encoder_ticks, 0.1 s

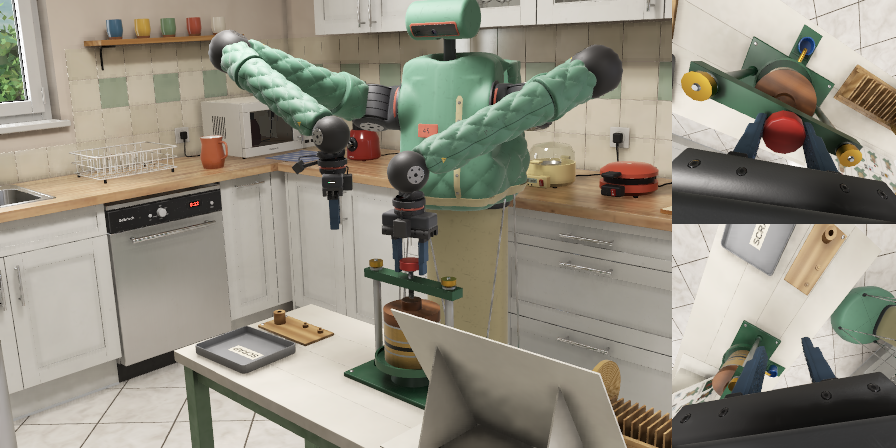R joints 118 31 -125 105 109 -66 133, 760 -100 327, 0 0 -100, -94 -35 0, 46. L joints 108 27 -122 86 108 -68 -140, 888 128 268, 0 0 -100, 17 99 0, 47. Torso joints 740. Base. Camera 2415 627 762, -89 -39 -24, -39 92 -5
3388,2401,628,3247,3284,1297,3559,46,3272,2360,657,3021,3280,1274,459,47,740,0,0,2048

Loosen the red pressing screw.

3387,2401,627,3247,3283,1297,3559,46,3285,2353,635,3023,3295,1289,644,34,740,0,0,2048
